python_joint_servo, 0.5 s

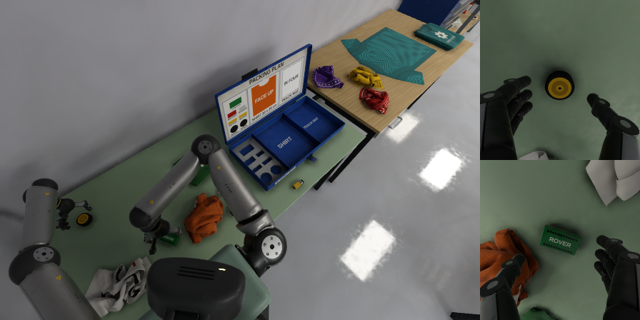R joints 113 9 -104 117 -71 16 142, 390 14 83, 0 -1 -100, 56 83 -1, 111, tips 0 -65 145, 23 63 147, 0 63 146, -23 63 147. L joints 106 10 -145 41 -63 48 -144, 719 279 68, 0 0 -100, 3 -100 0, 87, tips 0 53 145, 23 -52 146, 0 -52 146, -23 -52 146. Torso joints 630. Base. Camera 38 -79 1053, 39 -35 -85, -64 -77 3
right.servo_j([1.980, 0.155, -1.821, 2.039, -1.233, 0.280, 2.474])
right.gripper.move(0.111)
right.move_thumb(0.000, -0.065, 0.145)
right.move_index(0.023, 0.063, 0.147)
right.move_middle(0.000, 0.063, 0.146)
right.move_ring(-0.023, 0.063, 0.147)
left.servo_j([1.848, 0.178, -2.530, 0.713, -1.107, 0.846, -2.506])
left.gripper.move(0.087)
left.move_thumb(0.000, 0.053, 0.145)
left.move_index(0.023, -0.052, 0.146)
left.move_middle(0.000, -0.052, 0.146)
left.move_ring(-0.023, -0.052, 0.146)
torso.move(0.630)
base.move(0.000, 0.000, 0.000)

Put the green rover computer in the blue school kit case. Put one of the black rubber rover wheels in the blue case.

right.servo_j([1.931, 0.149, -1.813, 2.033, -1.253, 0.240, 2.789])
right.move_thumb(0.000, -0.065, 0.144)
right.move_index(0.023, 0.063, 0.146)
right.move_ring(-0.023, 0.063, 0.146)
left.move_thumb(0.000, 0.052, 0.145)
